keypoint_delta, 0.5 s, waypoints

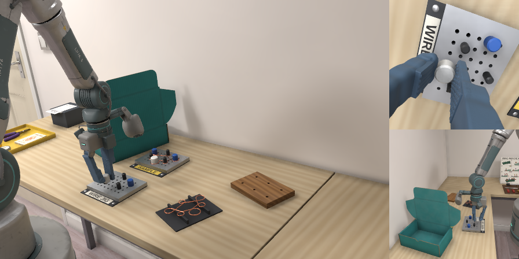R -303 522 1042, 0 100 0, 62 0 78, 22. Base. Camera 1372, -3 36 93, 100 9 0

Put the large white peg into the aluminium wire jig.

R501500499514500518487500484 B500500500
